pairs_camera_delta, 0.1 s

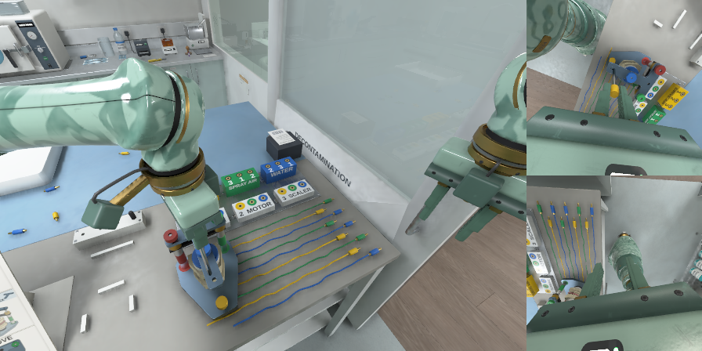R 282 71 349, 0 75 66, 66 50 -57, 41. L -104 94 354, -1 75 66, -62 -52 59, 15. Base. Head 0 42. Camera 606, 0 -74 -67

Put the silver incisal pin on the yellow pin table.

R: position x=+0 y=+0 z=+0 | L: position x=+2 y=+1 z=+0 grip=-7 | base forward=+0 left=+0 turn_left=+0.0 | head pan=+0.1 tilt=+0.1
